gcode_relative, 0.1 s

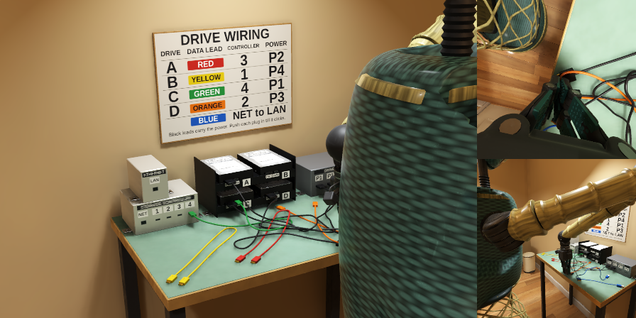R 436 -176 29, -2 -13 -99, 99 -10 0, 3. Base. Camera -493 692 619, 82 -49 -30, -52 -85 -3

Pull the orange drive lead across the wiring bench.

G91 G1 X-0.8 Y0.7 Z11.8 A0.0 B0.0 C0.0 S0.0
